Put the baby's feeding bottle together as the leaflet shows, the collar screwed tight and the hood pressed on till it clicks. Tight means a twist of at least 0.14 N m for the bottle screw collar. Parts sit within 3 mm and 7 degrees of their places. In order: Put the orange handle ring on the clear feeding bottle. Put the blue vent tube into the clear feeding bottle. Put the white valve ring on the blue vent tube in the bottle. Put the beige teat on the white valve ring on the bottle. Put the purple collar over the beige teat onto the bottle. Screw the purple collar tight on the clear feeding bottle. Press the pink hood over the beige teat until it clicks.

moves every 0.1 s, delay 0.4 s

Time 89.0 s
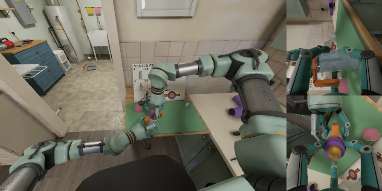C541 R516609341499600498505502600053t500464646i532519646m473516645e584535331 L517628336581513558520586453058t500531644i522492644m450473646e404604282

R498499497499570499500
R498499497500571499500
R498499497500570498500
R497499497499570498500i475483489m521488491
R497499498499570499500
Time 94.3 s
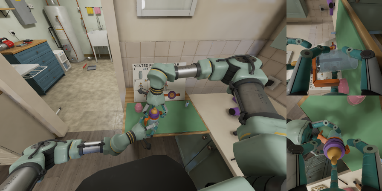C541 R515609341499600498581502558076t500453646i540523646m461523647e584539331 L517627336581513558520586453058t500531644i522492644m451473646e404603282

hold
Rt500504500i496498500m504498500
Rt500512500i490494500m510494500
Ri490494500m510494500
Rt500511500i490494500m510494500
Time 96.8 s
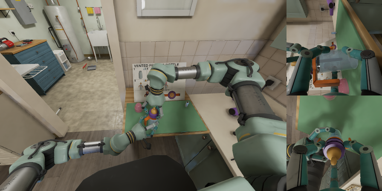C541 R515609341499600499599500488054t500465646i530517646m470518646e585544332 L517627336581513558520586453058t500531644i522492644m450473646e404603282

R499499499499568499500 Lt500496499
R499498499500568499500
R500498498499568499500
R500498498499568499500e498521500
R499498498499568499500
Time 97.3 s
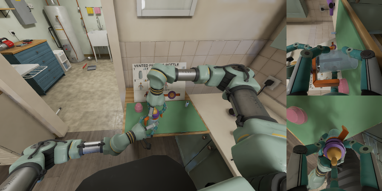C541 R515609341499600498557499418054t500465646i530517646m470518646e585549332 L517627336581513558520586453058t500531644i522492644m451473646e404603282

R499499498499569499500
R499499498499565499500
R499499499499547499500i474484488
R499498499500526500500
R499498499500510500500
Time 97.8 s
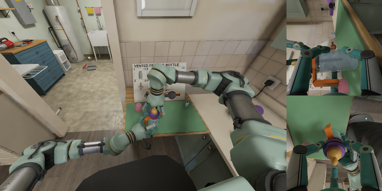C542 R515610341499600499458498409054t500465646i531518646m470518646e585557332 L517628336581513558520586453058t500530644i522492644m451473646e404603282

hold
hold
hold
R499498498499508500500
R499498498499516500500
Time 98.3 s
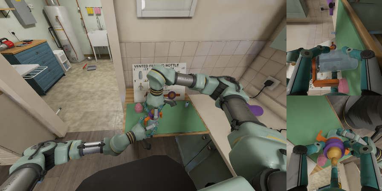C541 R515610341500600499414499449054t500465646i531517646m470518646e584562332 L517628336581513558520586453058t500530644i522492644m451473646e404604282

R499498498499523500500
R500498499500525500500
R500498499500525500500
R500498499500525500500
R499499498500526500500
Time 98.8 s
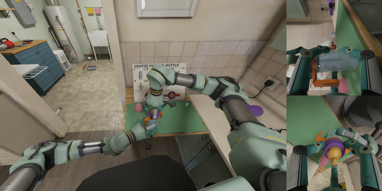C541 R515610341500600498409499458054t500465646i531517646m470518646e583562332 L517628336581513558520586453058t500530644i522492644m451473646e404604282

R499499498500526500500
R499498499500526500500m524483489
R499498498499526500500 Li490498497m519512498
R499498499499526500500
R499499498500525500500
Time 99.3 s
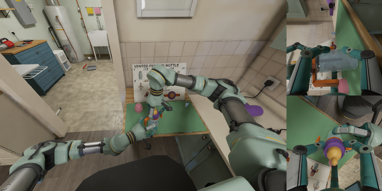C541 R515610341500600498401500488054t500465646i531517646m471518646e583565332 L517628336581513558520586453058t500530644i522492644m451472646e404604282

R500499499500521500500i472487488m522482489
R500498498500516501500
R500498498500512501500 Li491497498
R500499499500496500500 L500499499500500500500i492496499
Ri471488487m520481489
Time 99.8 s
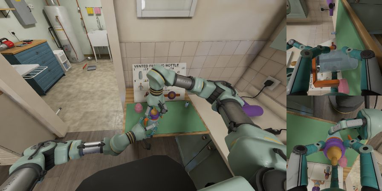C541 R515611341500600498404501527054t500464646i532516646m472518646e582568332 L517628336581513557520586453057t500530644i522492643m451473646e404604282

Li493495500
hold
L499499498
Rt500511497i486493496m512491496 Lt500499500i496498500m510506500
R499499499500502500500t500501500i500500501m501500500 L499499498501499501500t500501500i500501500m500501500
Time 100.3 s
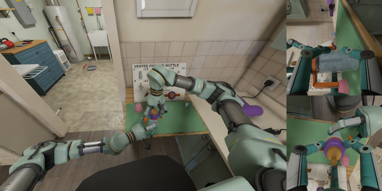C541 R515611341500600498405500530054t500465646i531517646m471517646e582569332 L517628336582513556519586453056t500529644i521493642m450473647e404604282

Rt500498500i501501500m499501500 L499497499t500502500i501499500m499499500
Rt500497500i502501500m498501500 L499494499500499500500t500503500i503498500m498499500
R500491499501500499500t500496500i502501500m497501500 L500492499t500504500i504497500m498498500
R500476498501497499500t500492500i507504500m492504500 Lt500514501i512491502m494496500
R499463499501492498500t500490500i510506500m489506500 L493494494t500523502i524483503m488492500
R497460500502486496500t500491500m490505500 L481493485t500526502i529479503m483489500
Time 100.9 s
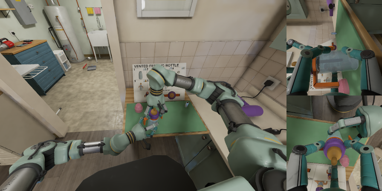C541 R515611341500600498405501530058t500463646i533518647m469519646e582568332 L517628336581513557519586453059t500531644i522493643m448472647e404604282

R492468504502481494500e484459509 L467490476t500520502m489492500e466489483
R487481509503479492500e478462509 L457485470500500501500t500511500i513490500m497497499e457483478
R482492514503478492500 L450479469499500502500t500505500m504502500e451471478
R479501518503477492500 L447472471497500504500m505503500
R478505520503477492500 L449467474495500506500m505503500
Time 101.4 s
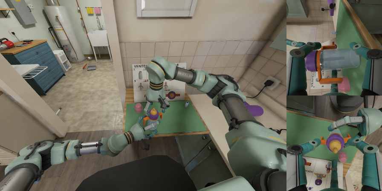C542 R515601341503600500402503522081t500451646i542524647m458524646e581561333 L514626334581513557520586453109t500557646i547475647m433462647e402602281

R477509521503477492500 L454465479495500507500m505503500
R478511521503477493500 L462469484495500507500m505503500
R478514521503477493500 L472476489496500505500m506503500
R479516520503477493500 L482484492m505503500
R480518519504477493500 L491491495499500502500m503502500
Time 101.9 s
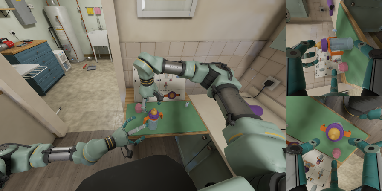C541 R508599348513599506401514491083t500450646i543524646m457525646e571549336 L495617323580519557516585450118t500564647i555468646m437464647e384590274

R481519518504477493500
R482521518504477493500
R483522517503477492500
R483524516503477492500
R484524515503478493500
